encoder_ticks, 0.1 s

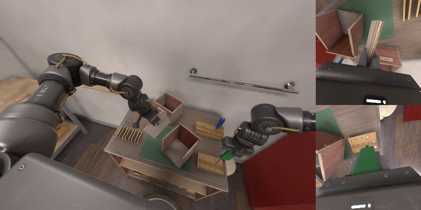R joints 95 33 -121 115 -62 -8 -12, 448 -242 208, 1 1 -100, 2 -100 -1, 42. L joints 90 36 -107 119 -55 -19 134, 490 149 251, 23 -29 -93, 57 81 -11, 11. Torso joints 908. Base. Camera 129 24 804, 65 21 -73, 30 -95 0
3128,2424,667,3360,1347,1953,1914,42,3069,2454,828,3401,1423,1829,3567,11,908,0,0,2048

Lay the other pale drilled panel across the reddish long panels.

3196,2434,697,3404,1303,2011,1951,32,3058,2494,841,3444,1470,1785,3448,0,908,0,0,2048
